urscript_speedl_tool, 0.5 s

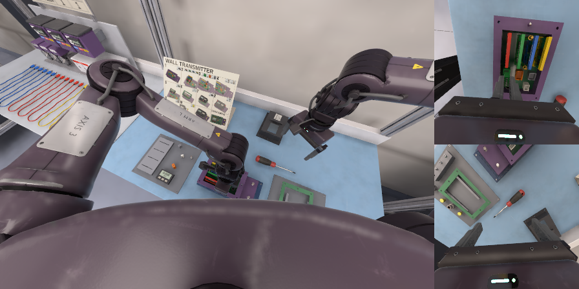R 287 461 263, 0 100 0, -50 0 87, 110. L 34 608 153, 0 100 1, 42 0 91, 11. Base. Head 0 60. Camera 694, 0 87 49, 100 0 0

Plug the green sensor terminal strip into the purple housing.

speedl(in_tool([0.000, 0.000, 0.000, 0.00, 0.00, 0.00]), a=5) # right
rq_move(0) # right
speedl(in_tool([0.000, 0.000, 0.019, 0.01, 0.02, 0.00]), a=5) # left
rq_move(255) # left
set_base([0.000, 0.000, 0.000])
set_head([0.00, 0.00])
